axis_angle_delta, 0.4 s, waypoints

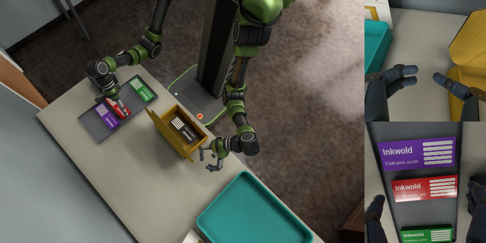R 608 -100 848, 9 -2 -100, -4 -100 2, 126, tips 0 -88 137, 12 86 139, -12 87 139. L 514 438 902, 72 -2 -69, -2 -100 1, 26, tips 0 22 130, 12 -21 130, -12 -22 130. Base. Camera 708 470 1943, -24 -22 -94, -72 70 2

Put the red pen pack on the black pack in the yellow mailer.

right position: 0.0 0.1 -2.9; rotation: -0.50 0.87 0.01 0.5; thumb: 0.0 0.0 0.0; index: 0.0 0.0 0.0; middle: 0.0 0.0 0.0
left position: 0.0 0.0 0.0; gripper: 2.7; thumb: 0.0 0.0 0.0; index: 0.0 0.0 0.0; middle: 0.0 0.0 0.1
base: 0.0 0.0 0.0
